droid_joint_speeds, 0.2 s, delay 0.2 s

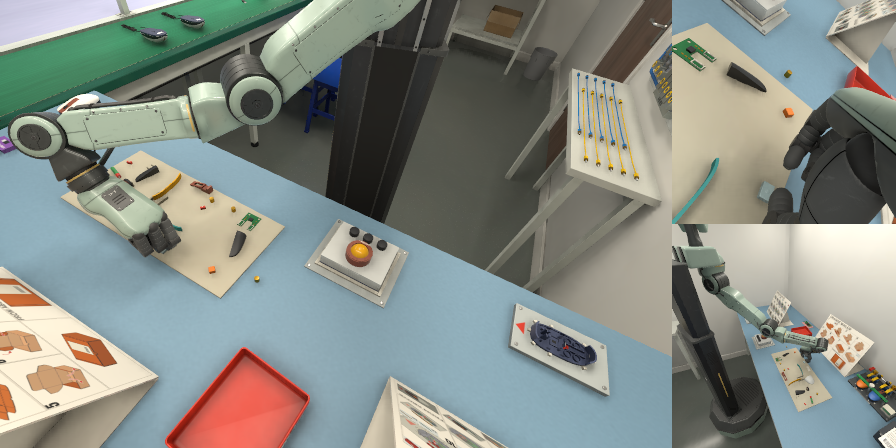R joints 67 47 42 29 -112 -127, 379 -488 38, 1 0 -100, 42 91 0, 11, tips 22 35 129, 24 78 130, 8 53 90, -13 48 80. Torso joints 650. Base. Camera 766 -152 621, -64 6 -76, -4 99 11

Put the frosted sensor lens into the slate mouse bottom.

[0.00, 0.01, -0.13, -0.02, 0.11, -0.06, 0.90, 0.000, 0.000, 0.000, 0.000, 0.000, 0.000, 0.000, 0.000, 0.000, 0.000, 0.000, 0.000, 0.000, 0.000, 0.000, 0.00]
